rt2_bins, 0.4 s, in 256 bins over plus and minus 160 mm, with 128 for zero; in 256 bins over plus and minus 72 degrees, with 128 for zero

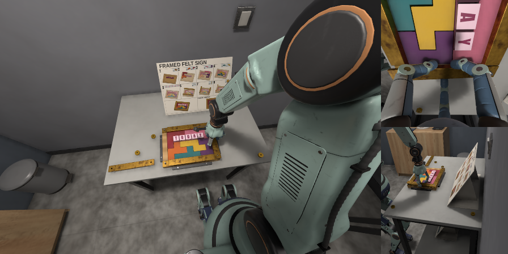R 335 44 43, -1 0 -100, 86 -51 0, 35, tips 0 -24 146, 21 10 145, -25 14 147. Base. Camera 44 201 656, 52 -7 -85, -14 -99 0

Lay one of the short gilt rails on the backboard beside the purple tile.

0 128 128 122 128 128 128 218 128 128 128 128 129 128 127 127 128 128 128 128
